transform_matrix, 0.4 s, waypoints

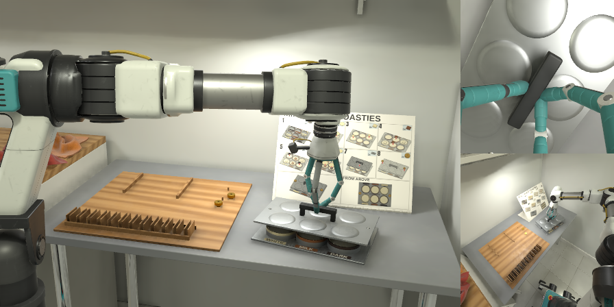R 374 -686 842, 1 1 -100, 89 -45 0, 9, tips 0 -17 198, 3 7 196, -3 7 196. Base. Camera -870 -398 1421, 95 -4 -32, -3 -100 1
matrix: 0.446 0.895 0.007 0.374 0.895 -0.446 0.008 -0.686 0.011 0.003 -1.000 0.842; gripper: 0.009; thumb: 0.000 -0.017 0.198; index: 0.003 0.007 0.196; middle: -0.003 0.007 0.196
base: 0.000 0.000 0.000

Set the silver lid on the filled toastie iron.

matrix: 0.446 0.895 0.007 0.375 0.895 -0.446 0.008 -0.686 0.010 0.003 -1.000 0.834; gripper: 0.052; thumb: 0.000 0.024 0.179; index: -0.032 -0.019 0.171; middle: 0.032 -0.018 0.172
